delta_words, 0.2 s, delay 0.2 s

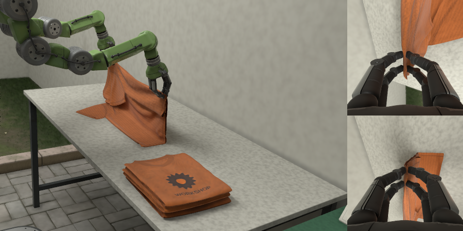R -5 534 1768, 32 93 19, -80 37 -48, 0, tips 18 -4 147, 18 13 147, -18 8 148, -18 -8 148. L -298 526 2276, 33 92 20, -79 39 -48, 0, tips 19 7 147, 18 -9 147, -18 -8 147, -18 9 147. Base. Camera 775, 3 34 94, 100 -8 0

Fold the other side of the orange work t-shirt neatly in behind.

R right 12 up 4 away 7 tipaway 1 tipright 2 close 1t500528482i500461476m500460473r500538474 L right 14 up 6 away 8 tipaway 1 tipright 2 close 1t500473484i500538475m500537475r500463476 B500500500
